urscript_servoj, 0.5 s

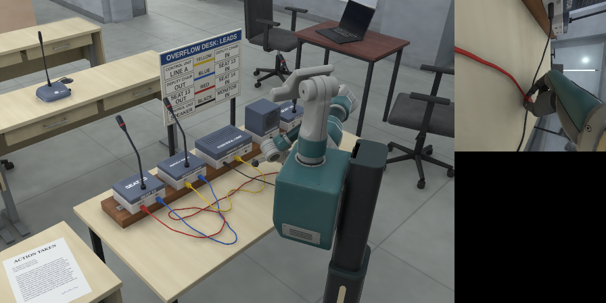R joints 48 94 -92 113 46 -94 102, 191 -546 14, -61 -11 -79, 17 -99 1, 2, tips 14 34 124, 16 59 126, 7 44 67, -10 40 59, -21 39 54. Torso joints 650. Base. Camera -131 993 1128, 32 -77 -55, -92 -39 0
servoj([0.8423, 1.6416, -1.6077, 1.9742, 0.7959, -1.6478, 1.7820])
rq_move(249)
set_thumb([0.014, 0.034, 0.124])
set_index([0.016, 0.059, 0.126])
set_middle([0.007, 0.044, 0.067])
set_ring([-0.010, 0.040, 0.059])
set_little([-0.021, 0.039, 0.054])
set_torso([0.650])
set_base([0.000, 0.000, 0.0000])

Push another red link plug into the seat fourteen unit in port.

servoj([0.8587, 1.6791, -1.5774, 2.0106, 0.8102, -1.6781, 1.7517])
rq_move(255)
set_thumb([0.016, 0.046, 0.120])
set_index([0.018, 0.046, 0.122])
set_middle([0.007, 0.045, 0.062])
set_ring([-0.010, 0.041, 0.057])
set_little([-0.021, 0.041, 0.052])
set_base([0.000, 0.000, 0.0002])
